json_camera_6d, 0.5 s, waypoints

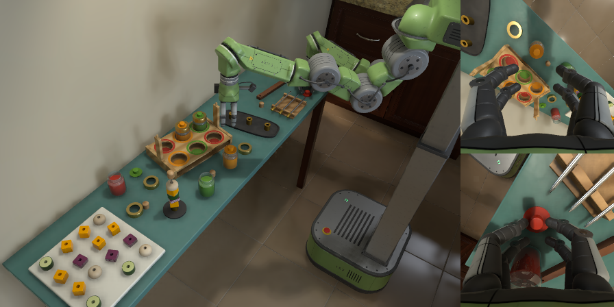R 372 -316 1909, -2 71 71, -99 7 -10, 27, tips 18 -21 147, 18 21 147, -18 21 147, -18 -22 146. L -8 -131 1383, -3 71 70, 2 70 -71, 59, tips 18 37 146, 18 -38 146, -18 -37 146, -18 37 146. Base. Camera 1131, 3 -71 -70
{"right": {"position": [0.372, -0.316, 1.909], "rotation": [0.116, 0.706, -0.699, -0.993, 0.067, -0.097], "gripper": 0.027, "thumb": [0.018, -0.021, 0.147], "index": [0.018, 0.021, 0.147], "middle": [-0.018, 0.021, 0.147], "ring": [-0.018, -0.022, 0.146]}, "left": {"position": [-0.008, -0.131, 1.383], "rotation": [0.999, 0.008, 0.035, 0.020, 0.703, -0.711], "gripper": 0.059, "thumb": [0.018, 0.037, 0.146], "index": [0.018, -0.038, 0.146], "middle": [-0.018, -0.037, 0.146], "ring": [-0.018, 0.037, 0.146]}, "base": [0.000, 0.000, 0.000]}

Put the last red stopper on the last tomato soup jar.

{"right": {"position": [0.371, -0.316, 1.909], "rotation": [0.116, 0.706, -0.699, -0.993, 0.067, -0.098], "gripper": 0.013, "thumb": [0.018, -0.013, 0.147], "index": [0.018, 0.014, 0.147], "middle": [-0.018, 0.014, 0.147], "ring": [-0.018, -0.015, 0.147]}, "left": {"position": [-0.009, -0.131, 1.384], "rotation": [0.999, 0.007, 0.035, 0.020, 0.703, -0.711], "gripper": 0.059, "thumb": [0.018, 0.038, 0.146], "index": [0.018, -0.038, 0.146], "middle": [-0.018, -0.037, 0.146], "ring": [-0.018, 0.037, 0.146]}, "base": [0.000, 0.000, 0.000]}
